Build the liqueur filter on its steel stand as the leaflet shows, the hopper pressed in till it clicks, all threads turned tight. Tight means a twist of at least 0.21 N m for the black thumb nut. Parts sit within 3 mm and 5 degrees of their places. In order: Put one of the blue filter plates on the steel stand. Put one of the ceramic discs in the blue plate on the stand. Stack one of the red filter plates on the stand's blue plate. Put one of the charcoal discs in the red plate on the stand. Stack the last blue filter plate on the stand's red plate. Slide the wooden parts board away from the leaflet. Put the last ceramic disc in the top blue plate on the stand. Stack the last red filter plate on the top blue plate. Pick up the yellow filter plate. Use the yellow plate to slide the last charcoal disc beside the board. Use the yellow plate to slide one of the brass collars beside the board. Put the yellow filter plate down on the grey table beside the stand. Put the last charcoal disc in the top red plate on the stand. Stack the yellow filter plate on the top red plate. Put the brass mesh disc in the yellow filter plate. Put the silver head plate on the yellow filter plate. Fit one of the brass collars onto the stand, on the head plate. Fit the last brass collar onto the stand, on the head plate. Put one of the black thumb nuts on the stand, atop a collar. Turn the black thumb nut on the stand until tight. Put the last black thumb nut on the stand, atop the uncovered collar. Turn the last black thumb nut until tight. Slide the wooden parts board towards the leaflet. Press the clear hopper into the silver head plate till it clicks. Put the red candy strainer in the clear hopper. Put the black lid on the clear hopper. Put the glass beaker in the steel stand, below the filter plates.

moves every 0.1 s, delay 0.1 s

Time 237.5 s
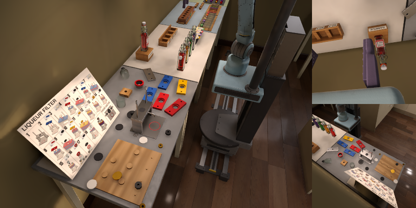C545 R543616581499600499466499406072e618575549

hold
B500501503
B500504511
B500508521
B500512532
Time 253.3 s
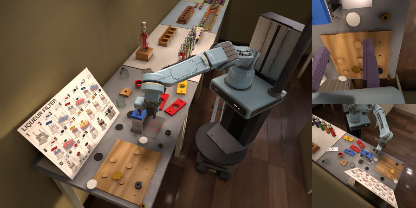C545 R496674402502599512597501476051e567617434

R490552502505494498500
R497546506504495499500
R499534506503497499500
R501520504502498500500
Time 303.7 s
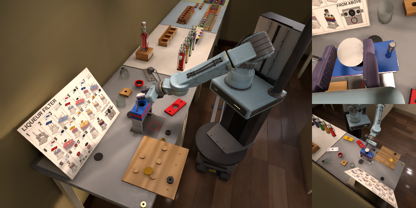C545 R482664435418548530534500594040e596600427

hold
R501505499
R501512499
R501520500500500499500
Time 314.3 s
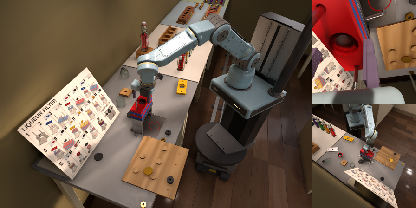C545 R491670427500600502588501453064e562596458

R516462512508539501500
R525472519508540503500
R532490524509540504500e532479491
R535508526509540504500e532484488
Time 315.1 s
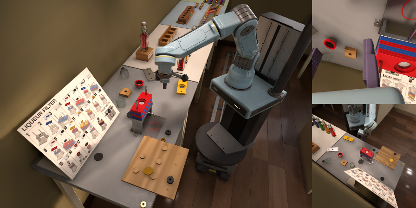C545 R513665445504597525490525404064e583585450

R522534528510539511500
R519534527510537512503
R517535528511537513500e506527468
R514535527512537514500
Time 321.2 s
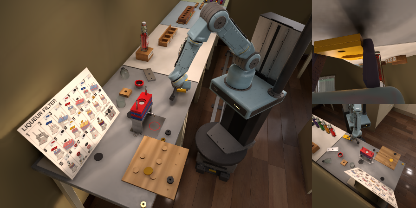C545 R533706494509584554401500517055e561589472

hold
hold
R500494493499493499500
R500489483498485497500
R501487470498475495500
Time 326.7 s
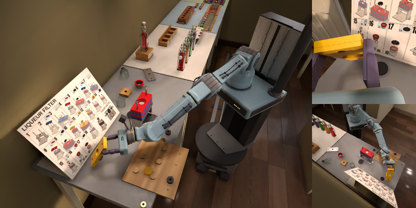C545 R444678377402504481481500598055e558651431

R494516508
R500517501
R500514501
R503511501
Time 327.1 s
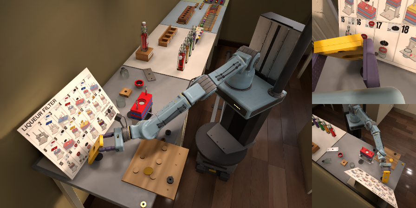C545 R439684383402504481481500598055e554656434

R508508501
R512504501
R514500503
R515500503e510480491
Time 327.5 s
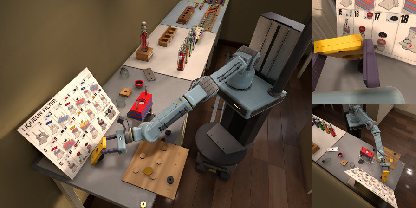C545 R442687383402504481481500598055e557655432

R515499503e509482492
R515500503
R515500503
R514500503
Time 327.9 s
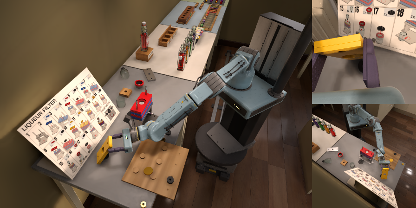C545 R449688385402504481481500598055e562647428

R514501503
R515499502
R515499503
R514500503
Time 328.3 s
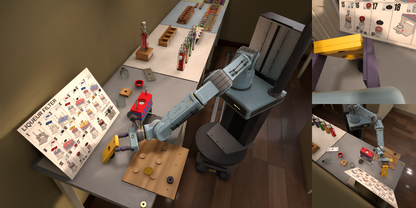C545 R455688386402504481481500598055e567641425

R515500503
R515500502
R514499503
R512499503
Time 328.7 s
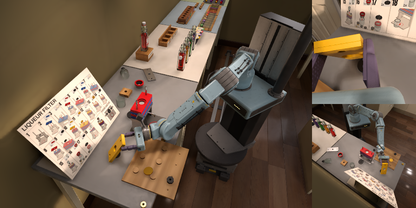C545 R462688387402504481481500598055e572637422

R510497502
R506487501
R504477497
R512477485
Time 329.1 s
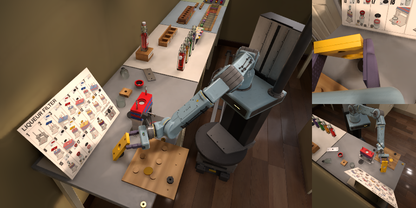C545 R466685388402504481481500598055e575632421

R521483473
R521491472
R514496480
R507500490
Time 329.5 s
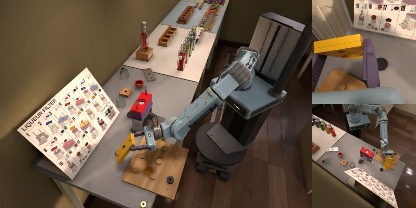C545 R473678379402504481481500598055e582628419

R503500496
hold
hold
R502498496501498497500
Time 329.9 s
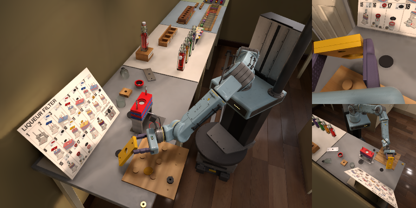C545 R475678376402504481481500598055e583628418

R504497492503496492500
R506494487505494486500
R508494483507493483500
R508494482507492483500
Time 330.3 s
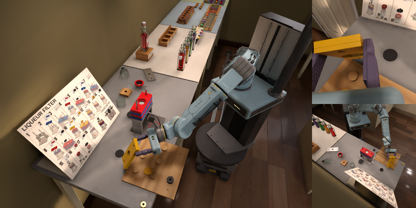C545 R477676372405519475474497597055e583622420

R508496483506493485500e494483512
R507495486505494487500e491485513
R506496488504494489500e490489512
R506498489504494490500e489492512
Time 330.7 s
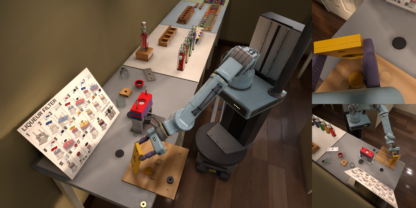C545 R480674366413539469465495593055e581615425

R505498489503495491500e486494513
R505498490503495492500
R506499489504495491500
R506499488504494490500
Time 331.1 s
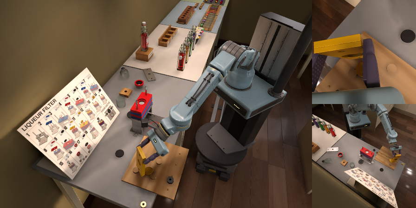C545 R483673361423554465456495589055e575612431

R507499488504493489500
R508499486504492489500
R510499481502490491500
R512499475498488496500
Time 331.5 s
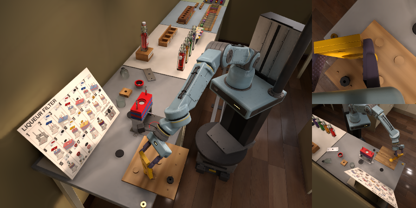C545 R486673356435566462448498585055e564614438

R512499471493486504500
R511500472489487509500
R510501479490490508500
R506501487494494506500
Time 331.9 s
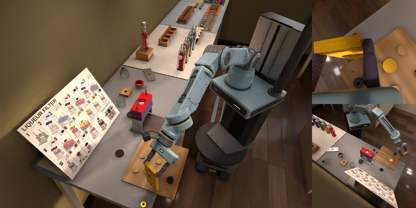C545 R491672344442560445433503574055e563618438

R503501491496496505500
R504501491496496504500
R504503492496496504500
R504503492496497504500
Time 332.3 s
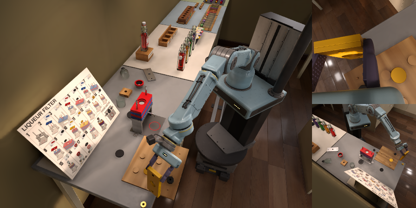C545 R493673339443550435426503568055e568618433

R504502490496497504500
R505500489495496505500
R504501488494495506500
R505501486493494507500
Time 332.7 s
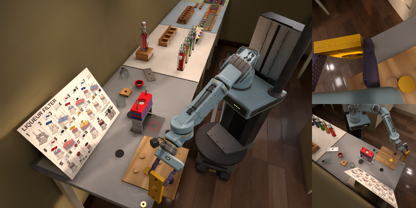C545 R495674335444543429423503564055e580622423

R505502486493494508500
R505503488493495508500
R505504488493496507500
R503502493496497504500
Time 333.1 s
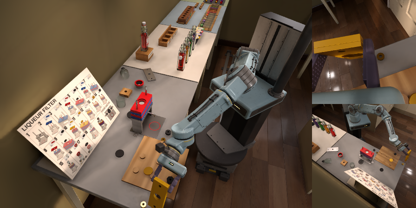C545 R498675329446528420417500556055e585630416

hold
R500499500499500500500
hold
hold
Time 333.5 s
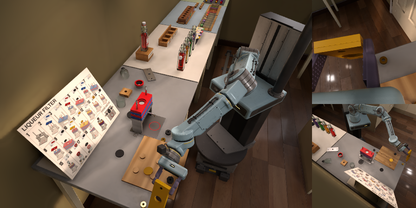C545 R498676328447524419416500554055e586634415

R490499502
R480501504500499500500
R473506506
R473510505500498500500
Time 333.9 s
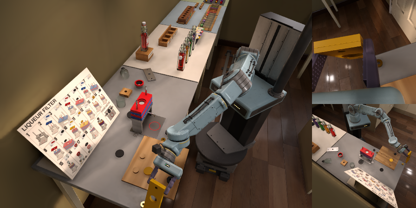C545 R493676329448524418416500554055e582636416

R483513502
R494515502
R501515500
R501513501
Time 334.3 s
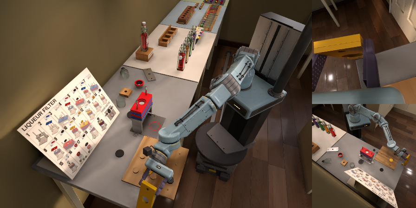C545 R487682329449524417415500553055e574643419

R503508505
R506503508
R506499509
R506499509
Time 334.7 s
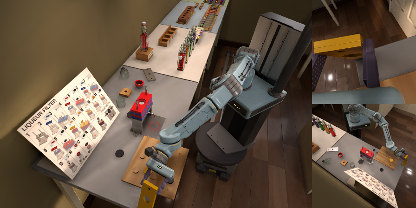C545 R488685332449524418415500553055e576643418

R506499509
R506500510
R505500509
R505499507
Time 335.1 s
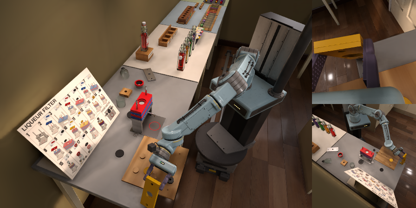C545 R490685336449524418415500553055e579638417

R502493502
R501487499
R511480497
R522477497
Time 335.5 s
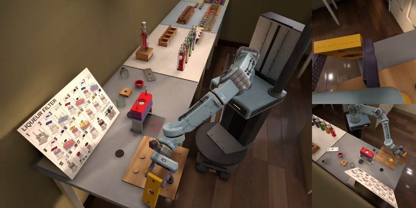C545 R492681337449524418415500553055e581634417

R527482495
R523493495
R513500497
hold
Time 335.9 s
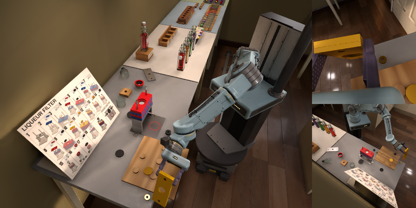C545 R502676335449524417415500553055e590626416

hold
hold
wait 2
R500500499
hold
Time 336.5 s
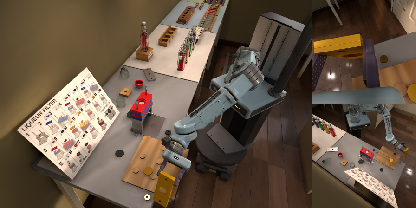C545 R503676335449524418415500553055e590626415

hold
hold
R502499506502502497500
R504498514504505493500
R506495524507509489500
